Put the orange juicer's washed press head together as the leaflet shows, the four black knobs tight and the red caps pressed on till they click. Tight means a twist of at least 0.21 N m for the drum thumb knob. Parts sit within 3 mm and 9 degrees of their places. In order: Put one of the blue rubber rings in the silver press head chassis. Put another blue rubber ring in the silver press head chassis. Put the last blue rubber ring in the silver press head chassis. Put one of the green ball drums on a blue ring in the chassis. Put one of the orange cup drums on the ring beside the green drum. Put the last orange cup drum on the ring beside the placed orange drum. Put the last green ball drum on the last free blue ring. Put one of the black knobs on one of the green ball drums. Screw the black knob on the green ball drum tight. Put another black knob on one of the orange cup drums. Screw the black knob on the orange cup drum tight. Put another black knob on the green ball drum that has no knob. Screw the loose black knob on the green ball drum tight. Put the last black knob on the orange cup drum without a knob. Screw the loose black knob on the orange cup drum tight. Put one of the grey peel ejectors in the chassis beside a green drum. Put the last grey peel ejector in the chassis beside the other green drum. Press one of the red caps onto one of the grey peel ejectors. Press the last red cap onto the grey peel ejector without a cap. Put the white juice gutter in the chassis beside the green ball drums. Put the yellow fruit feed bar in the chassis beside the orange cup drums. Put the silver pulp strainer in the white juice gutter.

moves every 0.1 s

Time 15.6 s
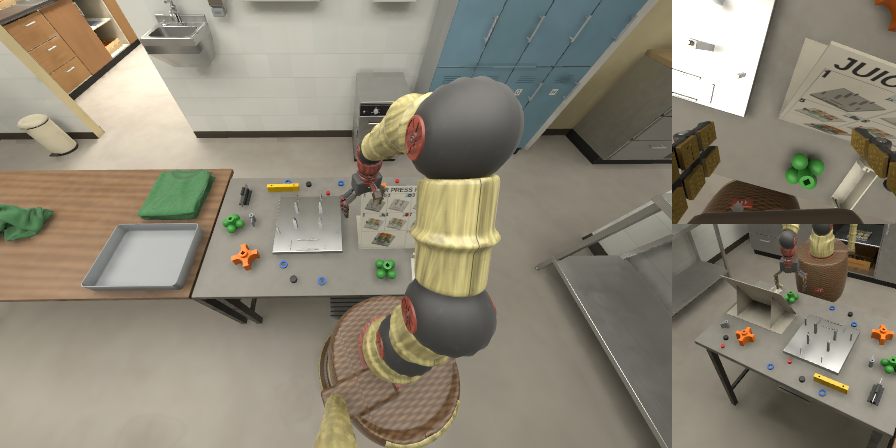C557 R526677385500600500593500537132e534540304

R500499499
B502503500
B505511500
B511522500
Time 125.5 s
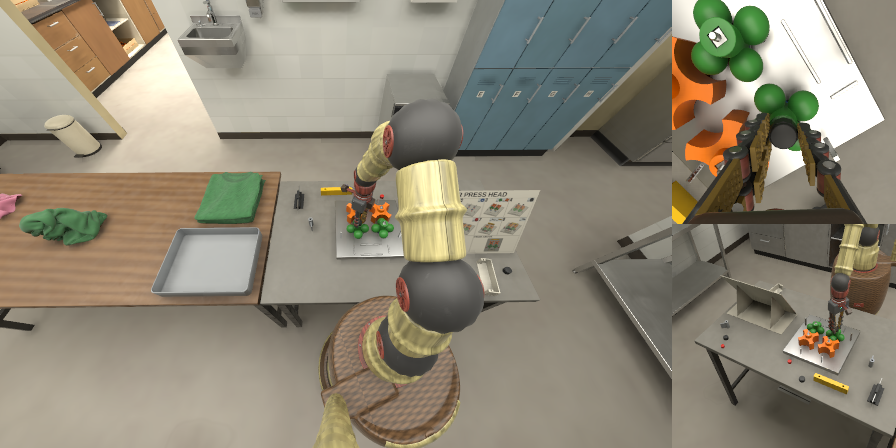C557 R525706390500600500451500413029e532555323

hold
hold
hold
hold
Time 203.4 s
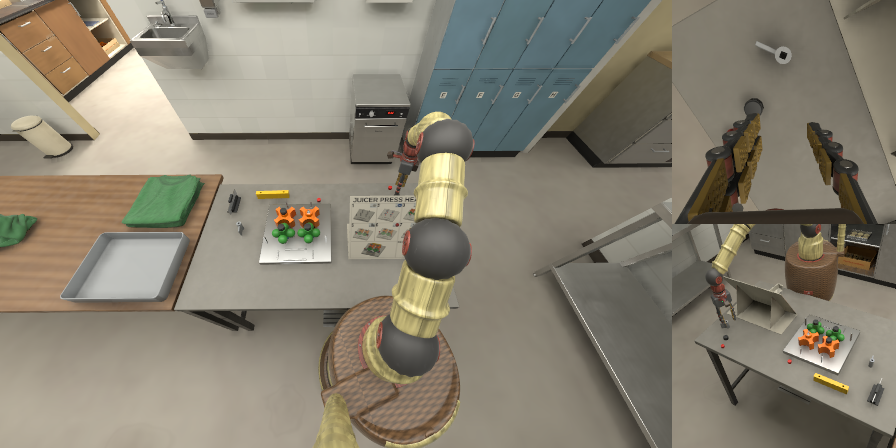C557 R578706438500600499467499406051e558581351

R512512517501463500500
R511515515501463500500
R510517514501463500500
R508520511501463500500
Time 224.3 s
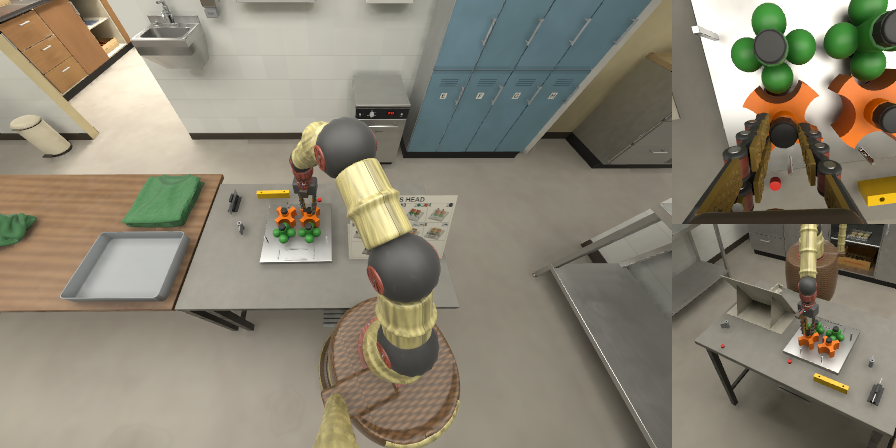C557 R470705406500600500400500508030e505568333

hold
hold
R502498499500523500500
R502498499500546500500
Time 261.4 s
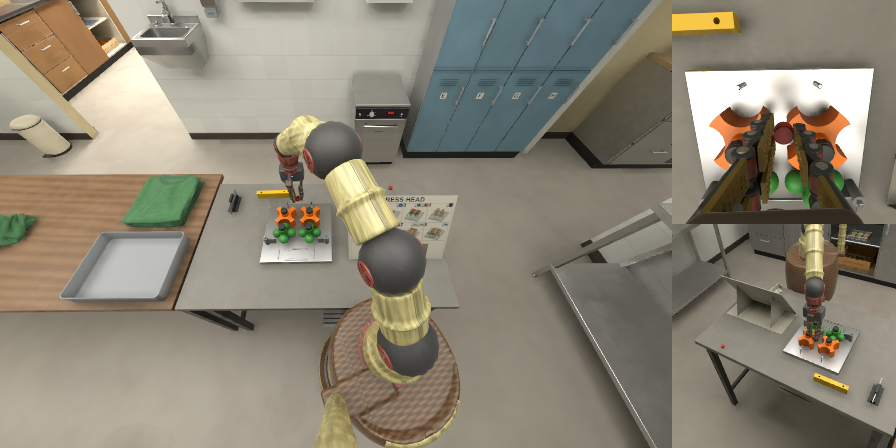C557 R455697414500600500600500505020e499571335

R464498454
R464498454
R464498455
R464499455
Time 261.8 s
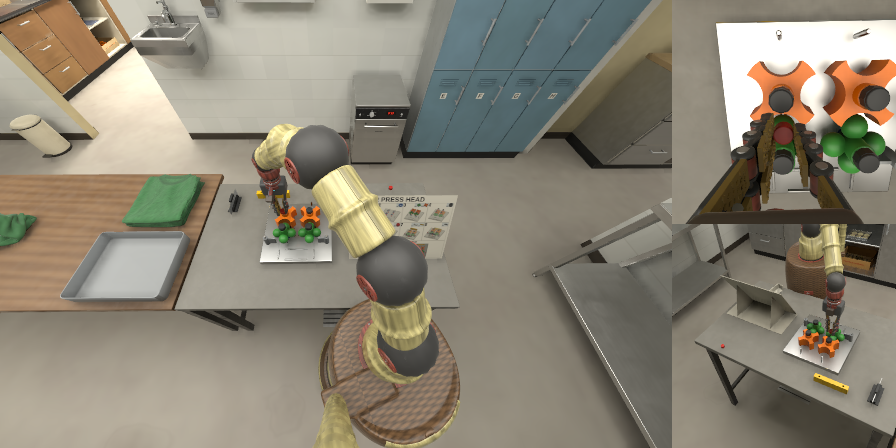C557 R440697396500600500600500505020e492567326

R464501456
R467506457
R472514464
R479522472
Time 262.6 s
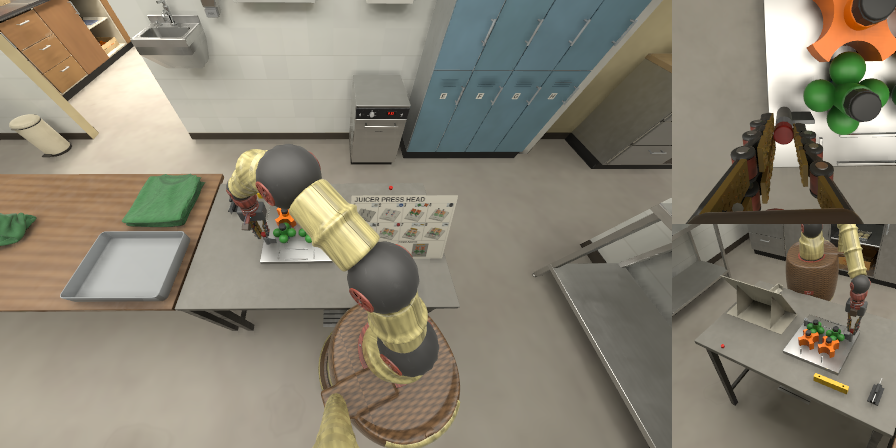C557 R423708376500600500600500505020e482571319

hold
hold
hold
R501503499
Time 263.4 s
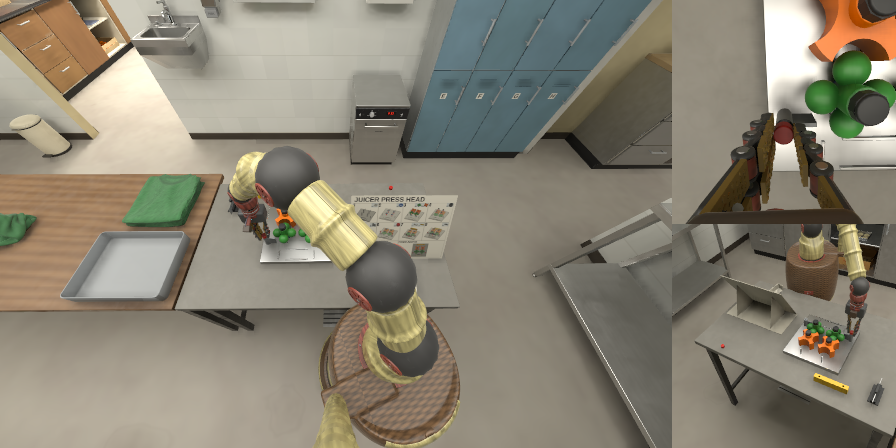C557 R422711376500600500600500505020e481573320

R501504499
R501504499
R501504500
R502505500
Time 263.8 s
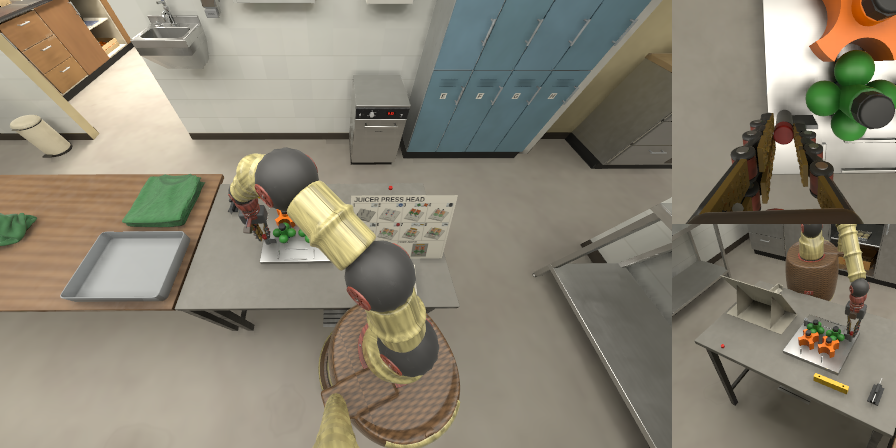C557 R422712376500600500600500505020e480574321

R502507499
R501507499
hold
hold
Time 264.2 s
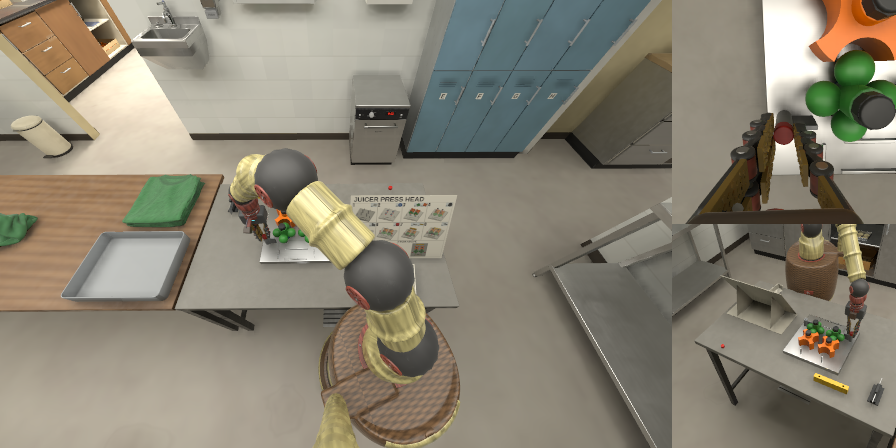C557 R422713377500600500600500505020e479575322

hold
R501503499
R501501499
R501498499
R501496499
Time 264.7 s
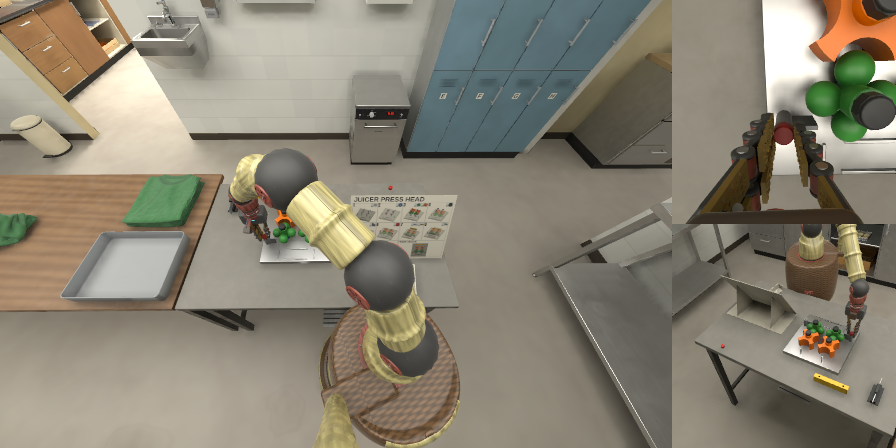C557 R422713376500600500600500505020e479574321

hold
hold
R501497499
R501498499500500500514
R501498499500500500511
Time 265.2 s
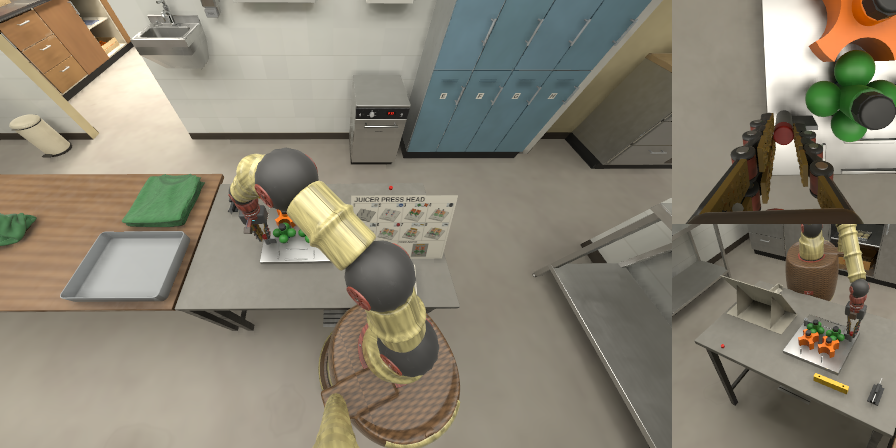C557 R423713376500600500600500505020e480574320

hold
hold
hold
R502499500
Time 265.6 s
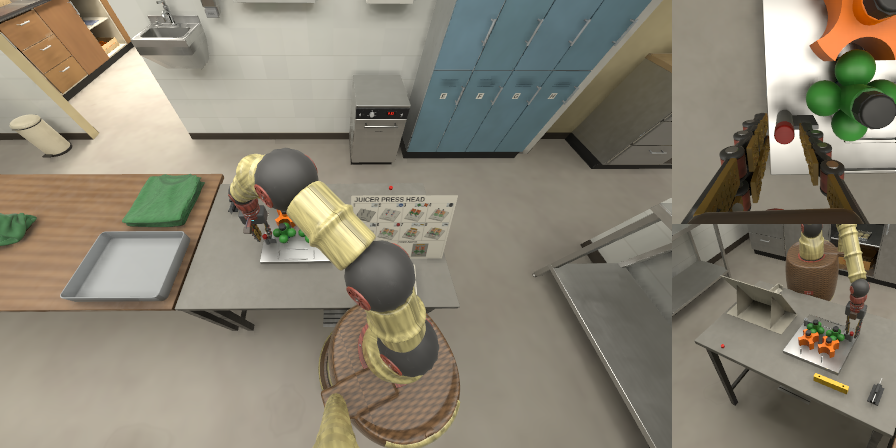C557 R422713376500600500600500505034e480574321

hold
hold
hold
R501498499
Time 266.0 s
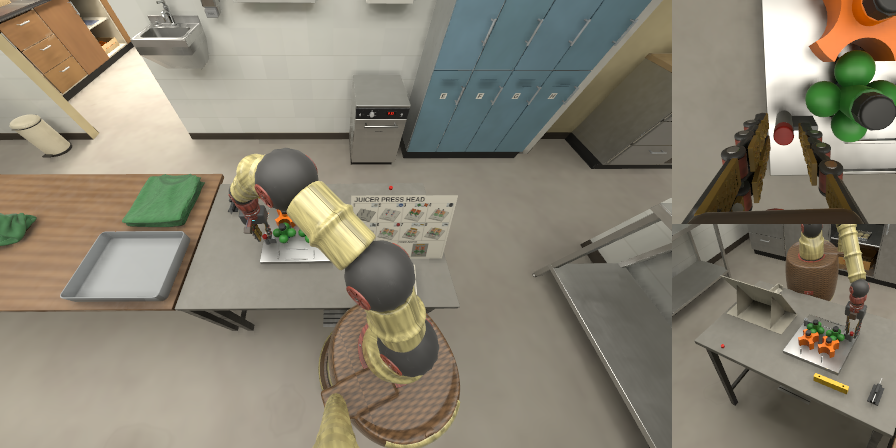C557 R423713376500600500600500505032e480574321

hold
hold
R501490499
R502480500500500500509
R505466502
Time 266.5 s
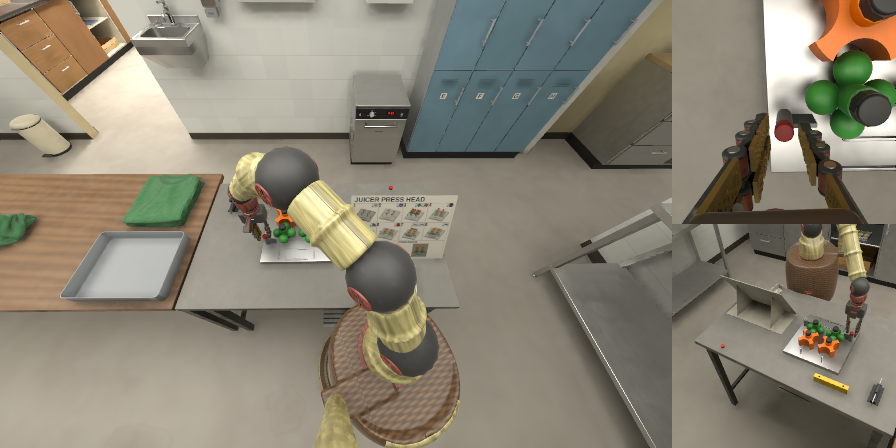C557 R423711376500600500600500505031e481572320

R512459505
R525461513
R537470520
R546483526
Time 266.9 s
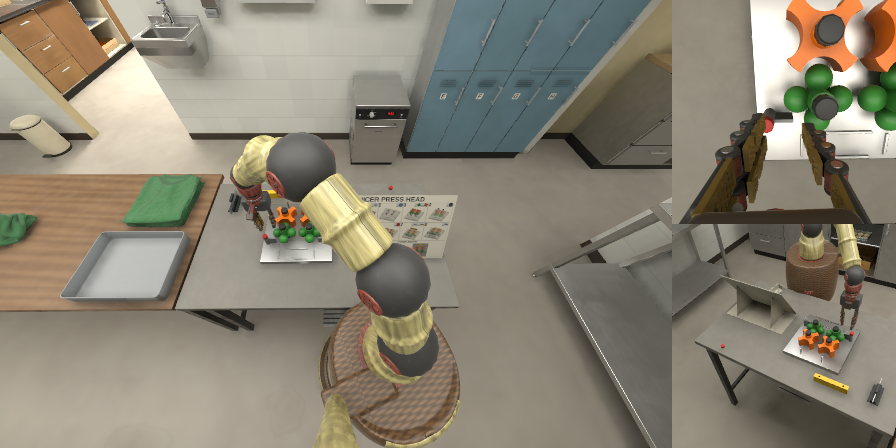C557 R431696381500600500600500505040e489564318

R550492528500500500500
R552498529
R552498529
R552498528
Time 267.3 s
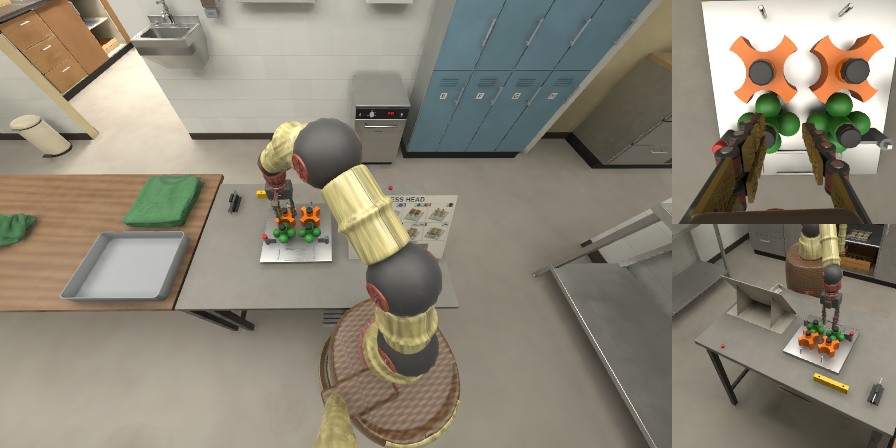C557 R451694392499600500600501505040e499561322

R552498528
R552498529
R552498529
R552499529
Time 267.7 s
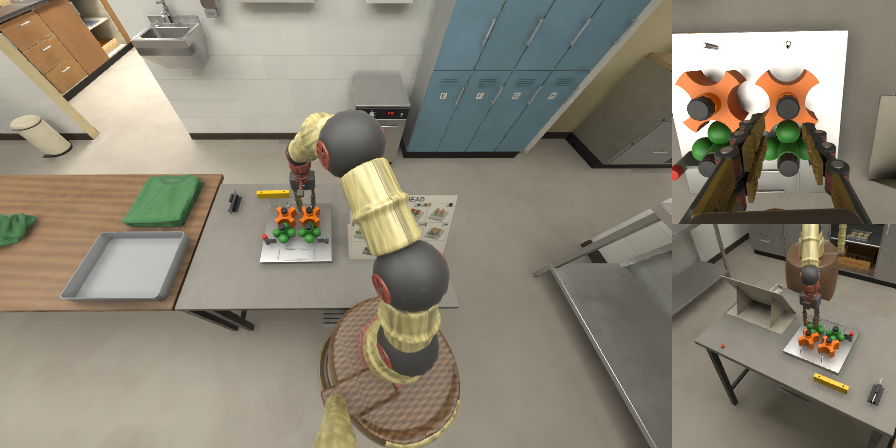C557 R471694404499600499600501505040e508561328

R551499529
R551499528
R552498528
R552498528
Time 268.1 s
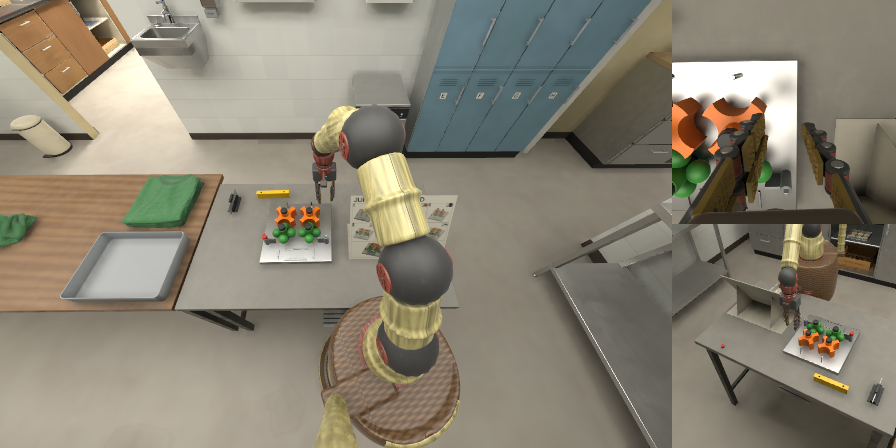C557 R492694415500600499600500505040e517563334

R552498529
R551499528
R551498529
R551499528
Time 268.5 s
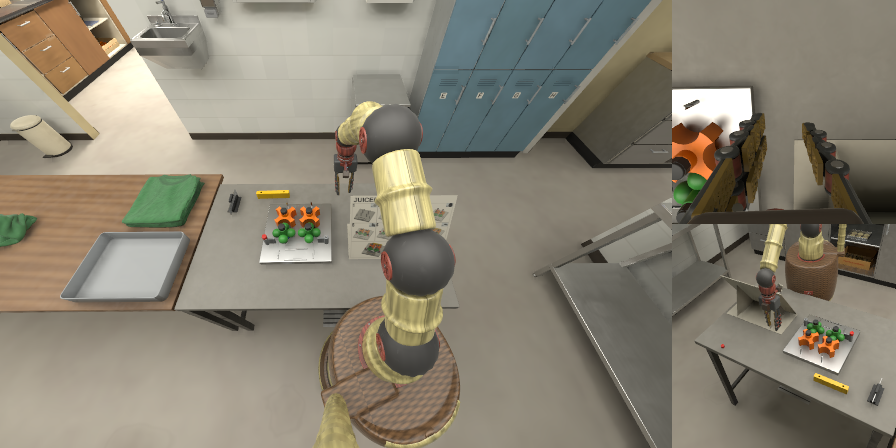C557 R512694427500600499600501505040e526567340

R551499528
R551499528
R551498529
R551499528
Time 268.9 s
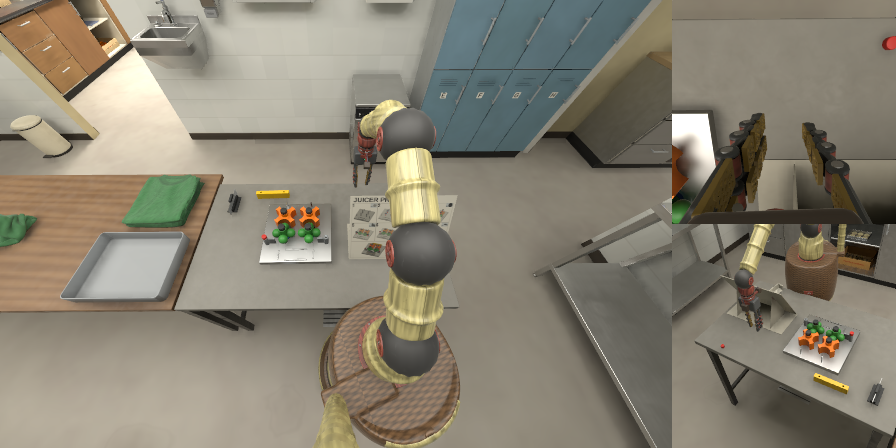C557 R530694437500600499600500505040e536573347

R551498528
R550498527
R550498528
R549500528
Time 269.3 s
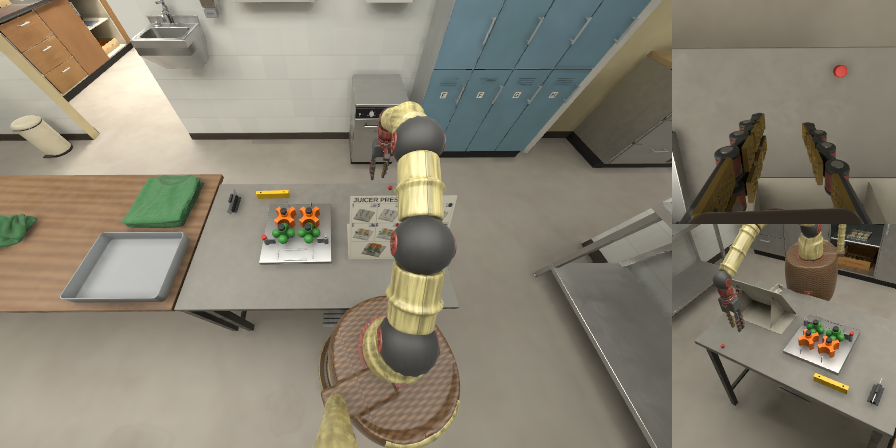C557 R553694450500600499600500505040e546582355

R549502527
R545511525
R539521521
R527534515
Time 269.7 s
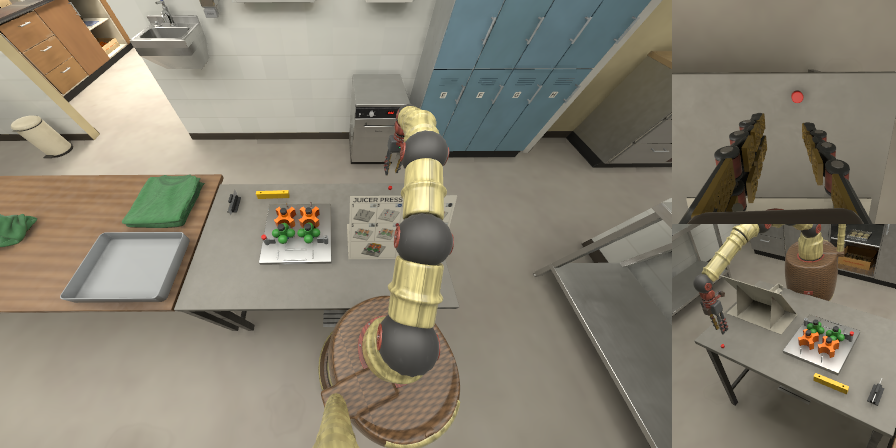C557 R572699461500600499600501505040e555596362

R516541509
R507545503
R501542499
R498532498
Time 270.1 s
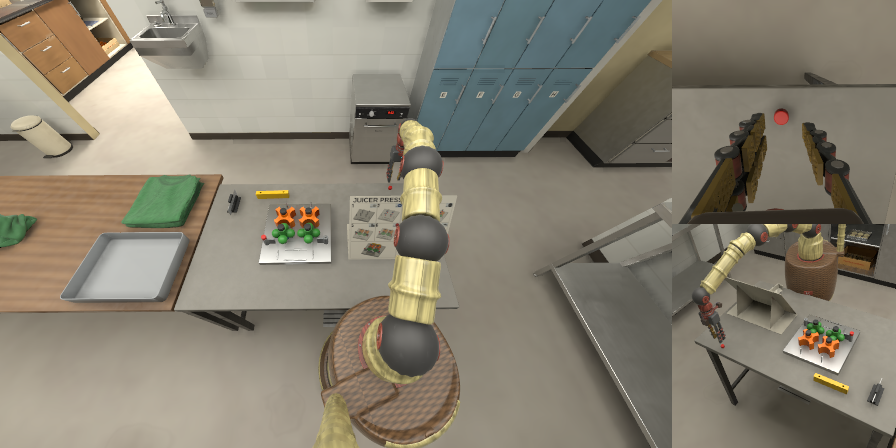C557 R577717463500600499600500505040e558610366

R498521497
R499509498
hold
hold
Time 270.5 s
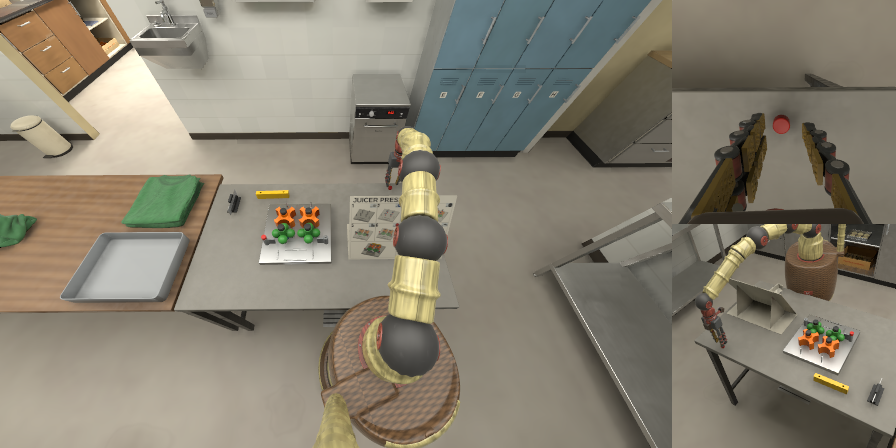C557 R577723463500600499600500505040e558613367

hold
hold
hold
R497498498
hold
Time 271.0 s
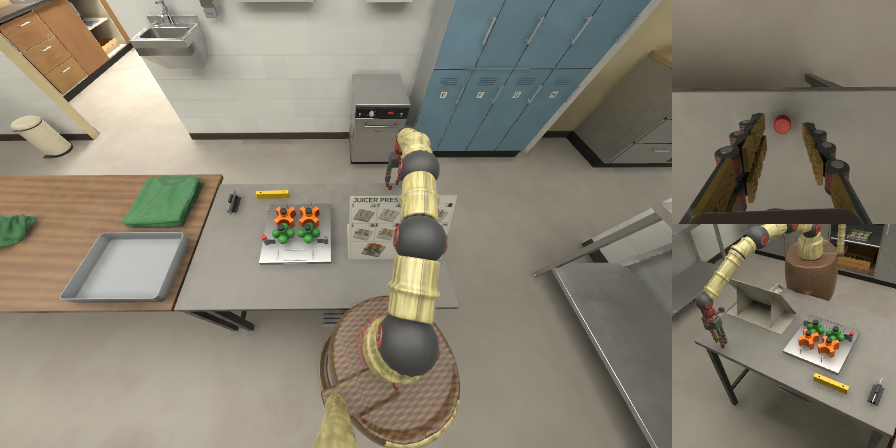C557 R576723463500600500600500505040e557613367

hold
hold
R500506496
R500515495501500500471
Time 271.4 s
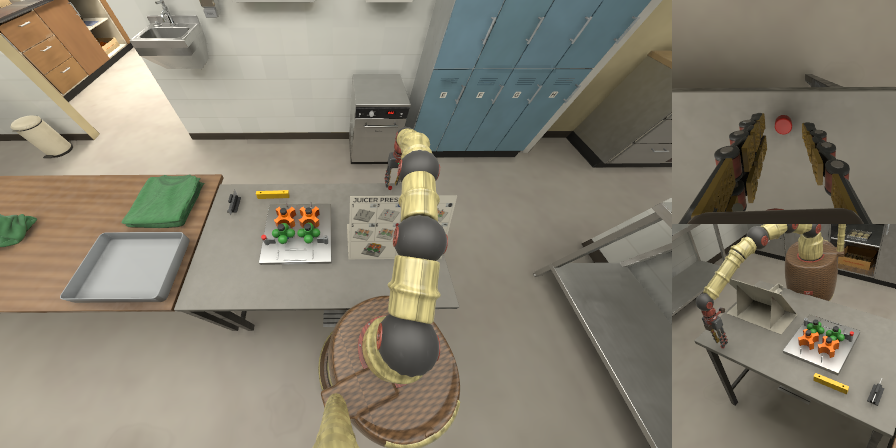C557 R576724463500600500600500505040e557613367

R500519495
R499515498
R499508499500500500500
hold
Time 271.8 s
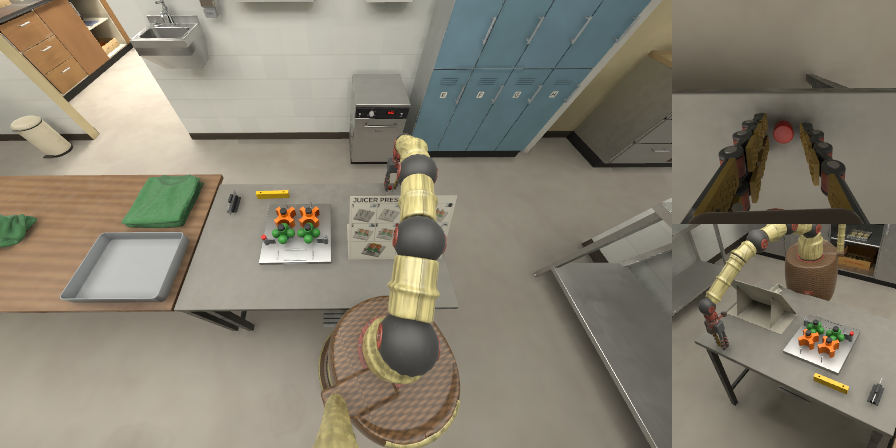C557 R576731462500600500600500505031e558617368

hold
hold
hold
hold
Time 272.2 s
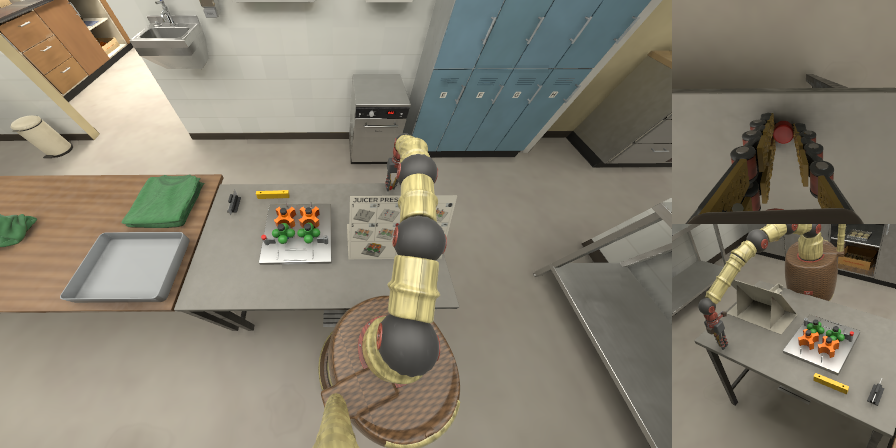C557 R576731462500600500600500505020e558617368

hold
R500490498
R500480498
R499465498
R496455497
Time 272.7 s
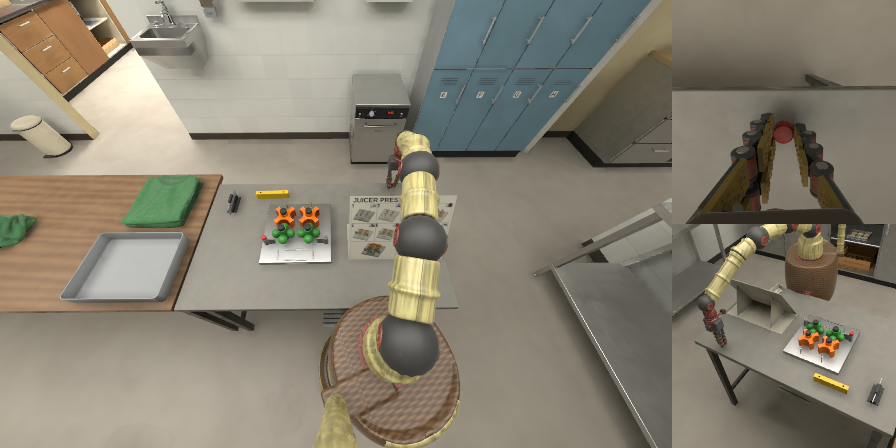C557 R576725462500600500600500505020e557612366

R488449495
R478452491
R465464486
R455476482
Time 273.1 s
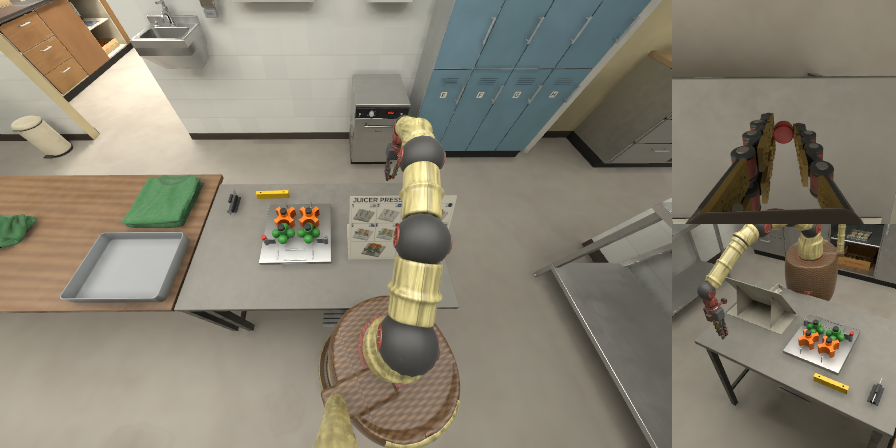C557 R568707460500600501600500505020e553597362

R448489479
R446494479
R446498479
R446498480
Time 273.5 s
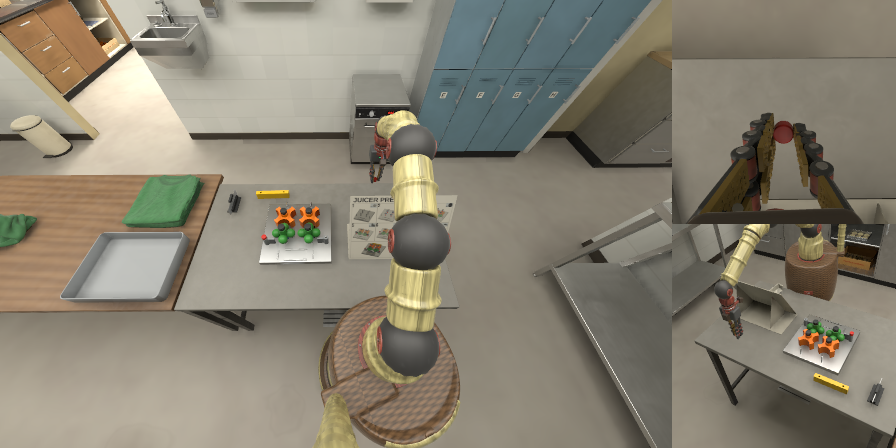C557 R550704453501600500600499505020e542587357

R446498479
R446497479
R446497478
R447498479
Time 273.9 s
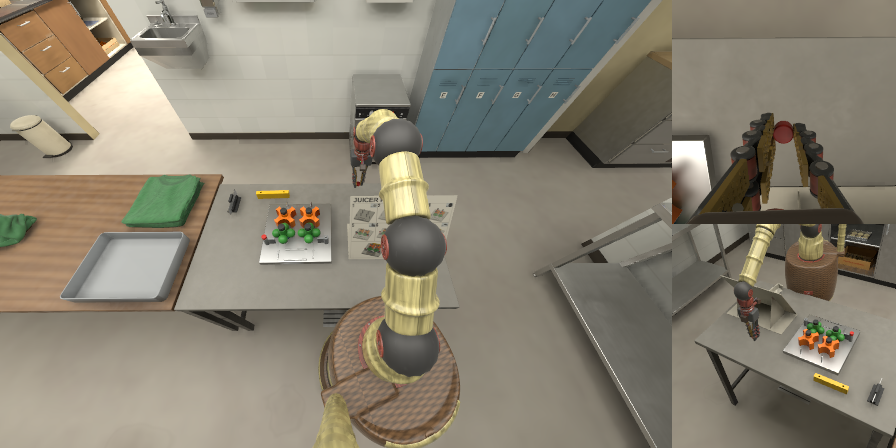C557 R526704444501600500600499505020e532581353

R447499477
R448498477
R450498472
R454498467
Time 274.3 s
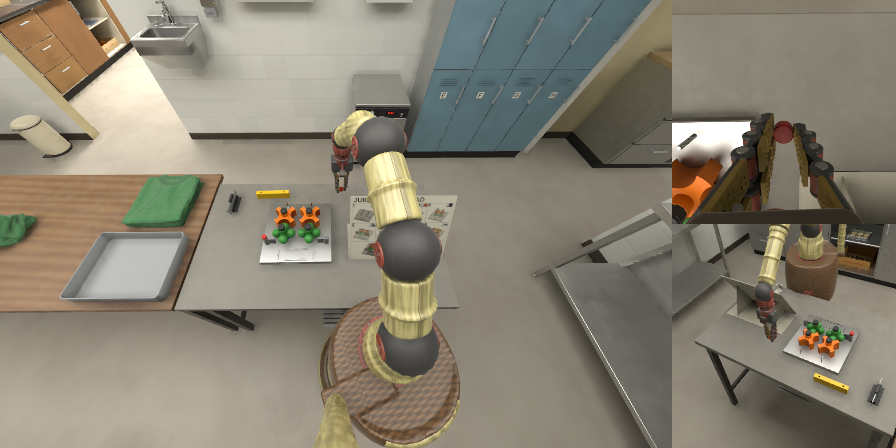C557 R507704437501600500600499505020e521577348

R459498459
R466497455
R475498449
R482498446
